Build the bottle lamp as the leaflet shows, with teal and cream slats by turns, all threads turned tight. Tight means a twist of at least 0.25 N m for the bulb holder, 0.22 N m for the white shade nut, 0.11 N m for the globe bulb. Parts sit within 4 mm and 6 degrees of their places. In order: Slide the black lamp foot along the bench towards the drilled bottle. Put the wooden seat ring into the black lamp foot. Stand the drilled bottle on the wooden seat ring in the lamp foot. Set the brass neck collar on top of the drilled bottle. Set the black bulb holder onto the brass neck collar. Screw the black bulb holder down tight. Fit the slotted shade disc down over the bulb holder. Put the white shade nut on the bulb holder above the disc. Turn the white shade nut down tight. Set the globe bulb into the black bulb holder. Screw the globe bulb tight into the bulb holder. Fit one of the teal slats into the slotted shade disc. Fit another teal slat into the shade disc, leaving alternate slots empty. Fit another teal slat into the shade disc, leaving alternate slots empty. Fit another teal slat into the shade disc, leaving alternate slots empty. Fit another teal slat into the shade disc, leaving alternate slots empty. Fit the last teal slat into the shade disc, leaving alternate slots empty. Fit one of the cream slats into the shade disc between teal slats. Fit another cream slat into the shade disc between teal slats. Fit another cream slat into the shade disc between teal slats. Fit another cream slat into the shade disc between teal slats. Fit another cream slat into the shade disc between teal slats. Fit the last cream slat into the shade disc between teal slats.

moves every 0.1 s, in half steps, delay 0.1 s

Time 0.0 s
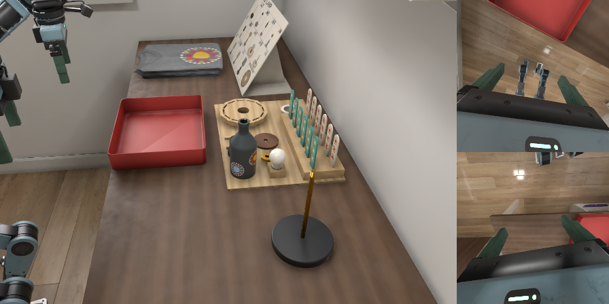C537 R402603392499600500471500596110e399586325 L397611481500600500529500404110e360578544

hold
R500496500 L500496500
R498486501e493480498 L500484500e512506499
R498470499e489466497 L498470501e518504497
R498458499e491458498 L498460501499500498500e515494496
R500452500e492454502 L499452498e512482492
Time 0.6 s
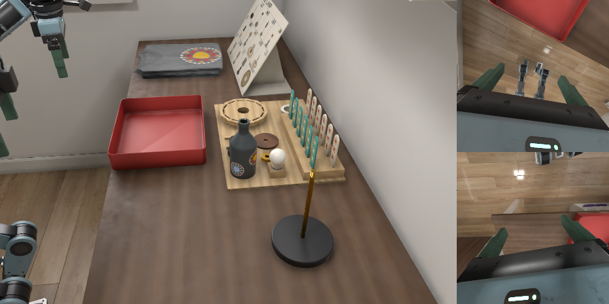C537 R402598392499600500471500596110e398582325 L397606481501600500529500404110e362579544

R500446500499500498500e493450504 L499444498e510474489
R500450500e494454502 L500450500e506472490
R500458500e494458500 L500458500e504472493
R500460500e494460500 L500462500e502472493
R500460500e494462502 L500460500e502474493
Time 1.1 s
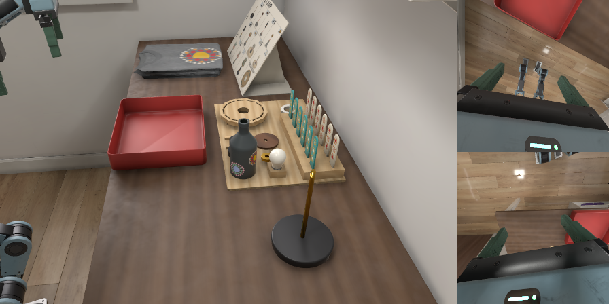C537 R402585392500600500471500596110e396569325 L397593480501600500529499404110e364572542

R500466500e496466499 L500466500e503476495
R500464500e496462499 L500462500e503472495
R502458499e494458500 L501458502e500468494
R501460502e494460500 L500460500e498468494
R500464500e496464501 L500466500e499468496
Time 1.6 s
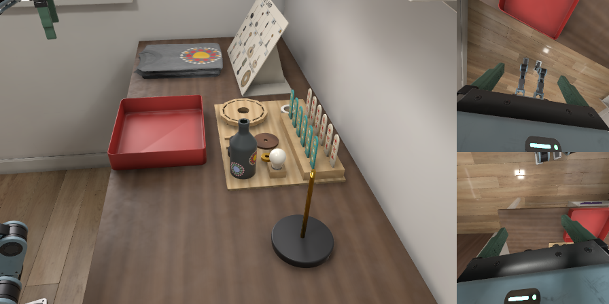C537 R402574392500600500471500596110e394559325 L397582481501600500529499404110e364564540

R500464500e498464499 L502464499e497464497
R502468501e495462497 L502468499e494462500
R502480501e495470497 L502480499e494470502
R502494499501500502500e499488498 L502494501501500502500
Re500498500
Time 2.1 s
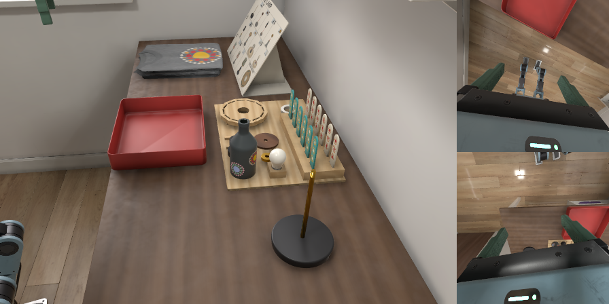C537 R402567392500600500471500596110e393549325 L397575480501600500529500404110e363555540

hold
hold
hold
hold
L500500500 B506500494
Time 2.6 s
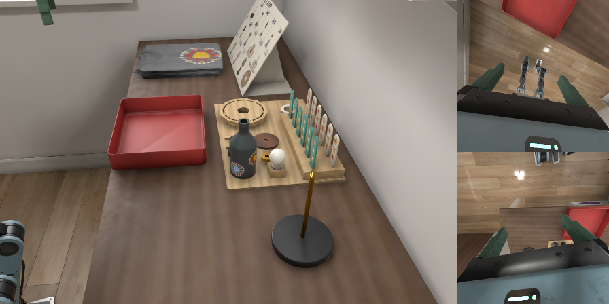C537 R402567392499600500471500596110e393549325 L397575481500600500529500404110e363555540

B516500485
B529499474
B540498464
B549498455
B556497448
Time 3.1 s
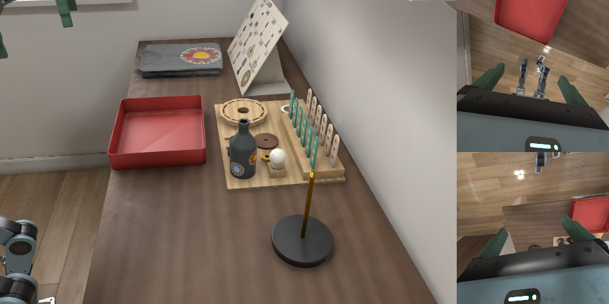C537 R412567386500600500480500598110e396549321 L415575475500600500521500402110e381555538

B561496443
B565496440
B566496438
B565496439
B561496443
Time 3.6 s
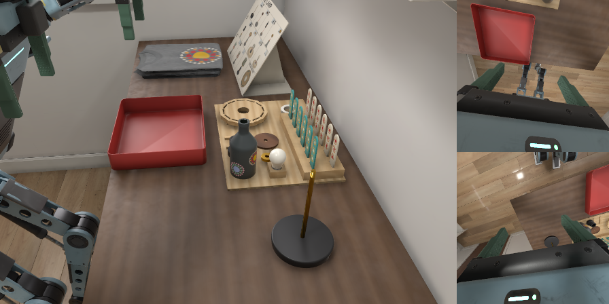C537 R436567367499600500504500600110e405549307 L460575453500600500497500400110e446555520

B556496448
B549497454
B540498462
B529499472
B518500483
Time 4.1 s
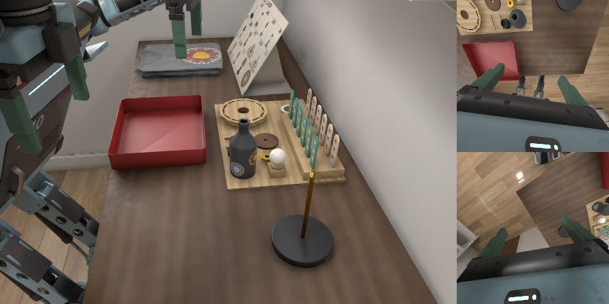C537 R448567351499600500520500598110e408549297 L486575432500600500481500402110e483555500

hold
hold
hold
hold
hold
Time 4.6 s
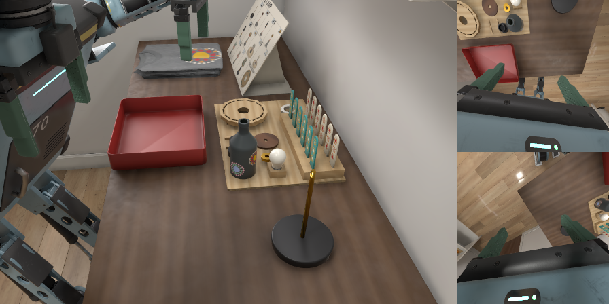C537 R448567350499600500521500598110e408549296 L486575431500600500480500402110e485555499

hold
hold
hold
R514506505504508499500
R529514509508518498500
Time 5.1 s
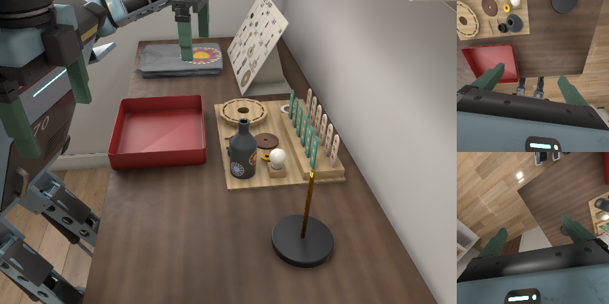C537 R448567350500600501522500598110e408549296 L487575431500600500480500402110e485555499

R543522513512526497500
R550526516515530496500
R554532516517532495500
R554534516515534496460
R554534516516534498460e510510499
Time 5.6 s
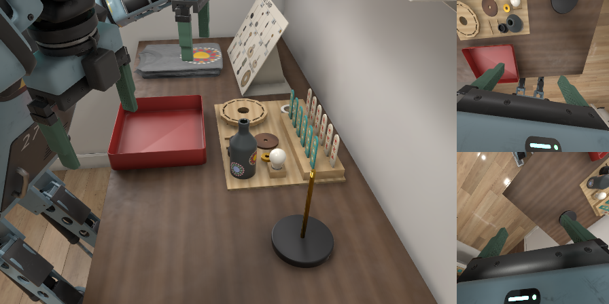C537 R461574354504599513546487588108e412552296 L487575431500600500480500402110e485555499

R557536518518532497460
R557538518518532497460
R554544516518532499468
R554544516518532499500
R554546516518532499500
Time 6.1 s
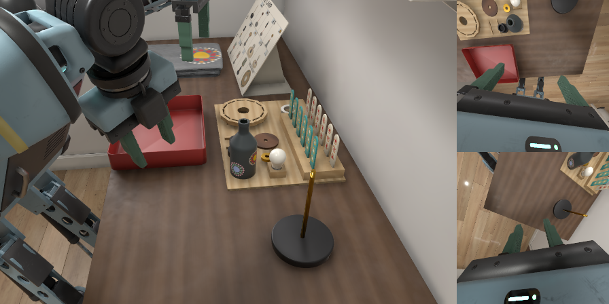C537 R478586359512596527572473564039e417558296 L487575430500600500480500402110e485555499

R554548516519532501500
R554550516519532503500e515518502
R554552516521532503500
R554550516521530503500
R554550516522530504500
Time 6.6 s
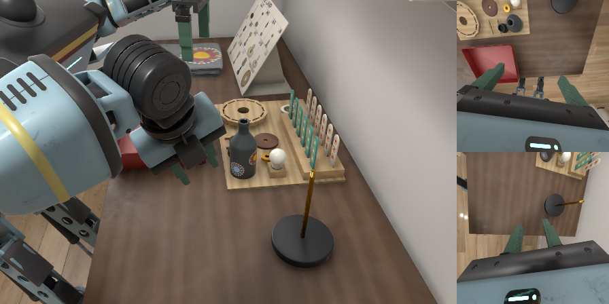C537 R491598363518590539587467537039e420563297 L487575431500600500480500402110e485555499

R554552516522530506500
R554554516522528506500
R554552516522528506500
R554552516523528508500
R554554516523528508500e526530514
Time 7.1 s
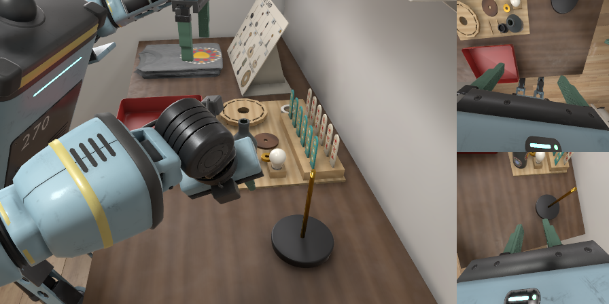C537 R508613368525582552595470502039e429573299 L487575430500600500480500402110e485555499

R554558516523528508500e527532516
R554562516523528510500e527538517
R554566516524526512500
R554568516524524512500
R554570516526524512500
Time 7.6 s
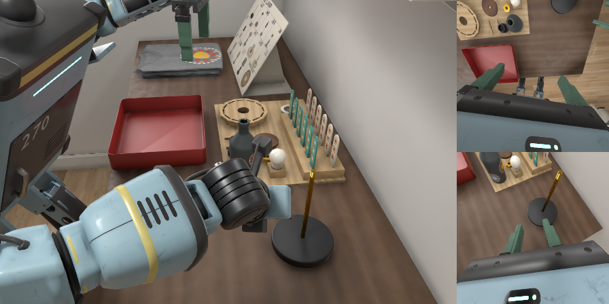C537 R523631373531572562595483473039e437584305 L487575430500600500480500402110e485555499

R554572515526526512500
R552570515523524510500
R548566516522520511500
R534550520514512507500
R522532519507506502500
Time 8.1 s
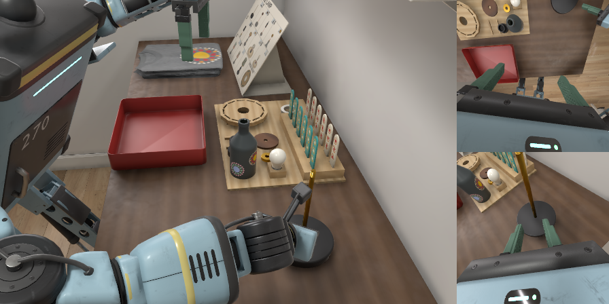C537 R535648377536563569589500454039e444600315 L487575430500600500480500402110e485555499

R509512512
hold
hold
hold
hold
R506510509
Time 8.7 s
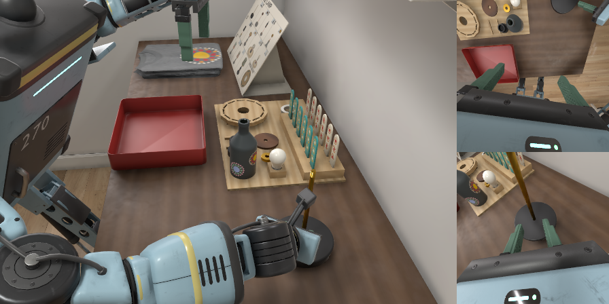C537 R536650379537562569588500453039e445601316 L487575430500600500480500402110e485555499

R512518520
R515528531
R517530533
R516534537
R518532537500502500500
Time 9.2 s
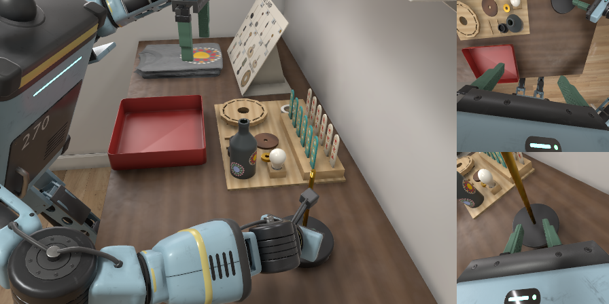C537 R540656385537562569588500453039e449605324 L487575431500600500480500402110e485555499

R518532537
R518532535
R514528529
R510520522
R505512511
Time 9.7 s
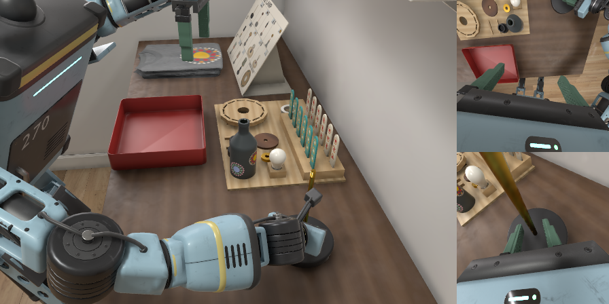C537 R544664394537562569588500453039e453610333 L487575431500600500480500402110e485555499

hold
hold
R500498500498500501460
hold
hold
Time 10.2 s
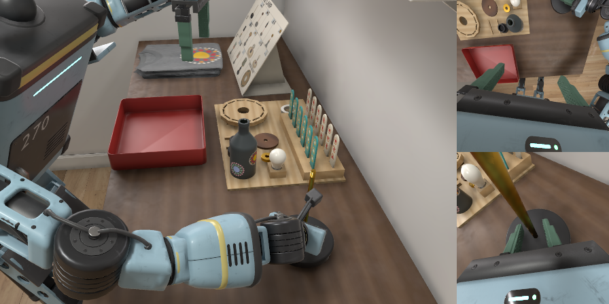C537 R545665395537563569588500452033e453610335 L487575430500600500480500402110e485555499

hold
hold
hold
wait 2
R489500507
R475500515
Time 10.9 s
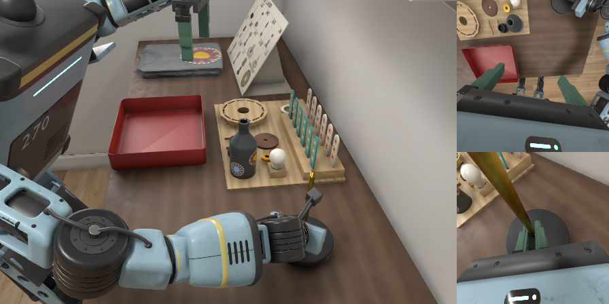C537 R545665395537563568588500452010e453610335 L487575431500600500480500402110e485555499

R453498527e488486462
R435498536e484480455
R425498543501498498500e484474455
R421496544
R417496547
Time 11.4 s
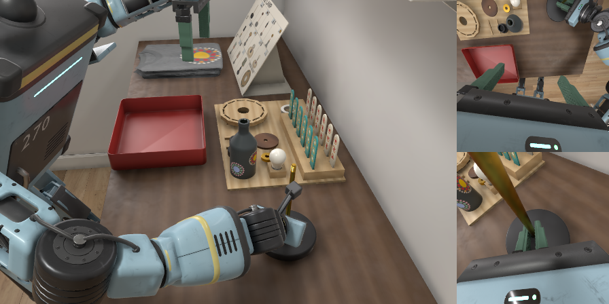C537 R534665400538563568587500451010e450606326 L487575430500600500480500402110e485555499

R417494547
R417494547502496499500
R417494547
R423494544
R431494537501498502500
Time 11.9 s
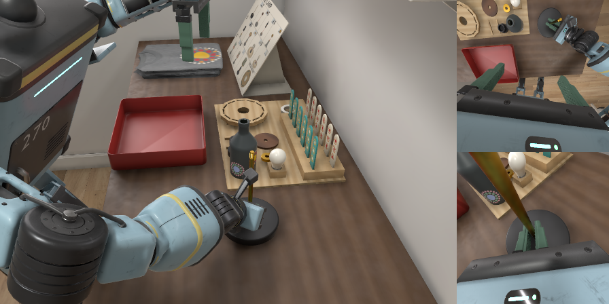C537 R513665412538562569587500451009e454584327 L487575430500600500480500402110e485555499

R450494524
R469496515
R484494509
hold
R491494505
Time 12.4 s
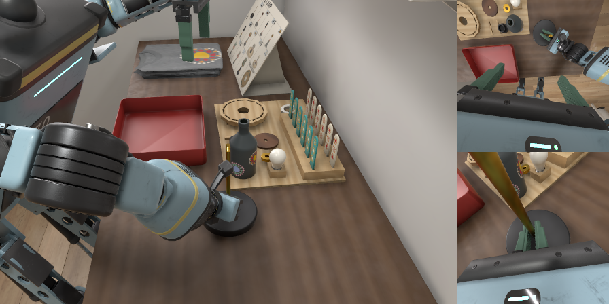C537 R505665416538562568587499452010e458573336 L487575430500600500480500402110e485555499

hold
hold
Le492482508
Le482460517
Le476450519
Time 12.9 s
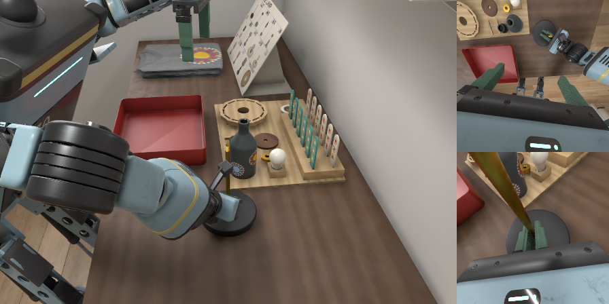C537 R504665416538562568588499452010e458573336 L487575430500600500480500402110e483551501

Le474450517
L496500501e473452514
Le472454512
L498500501e470454510
Le471456506
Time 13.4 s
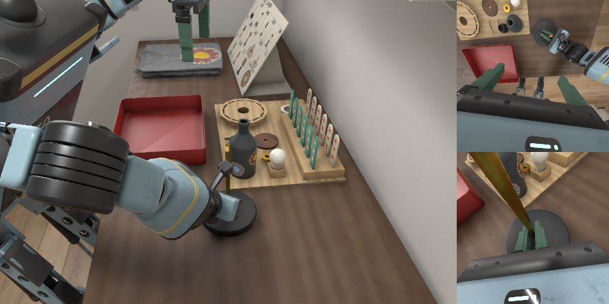C537 R504665416538562568588499452010e458573336 L487575430500600500480500402110e478541504

hold
hold
hold
hold
R498498501500500500500
hold
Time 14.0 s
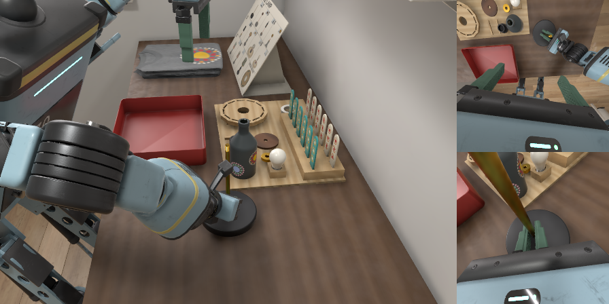C537 R504665416538562568588499452010e458573336 L487575430500600500480500402110e474535505

hold
hold
R500500500
hold
hold
hold
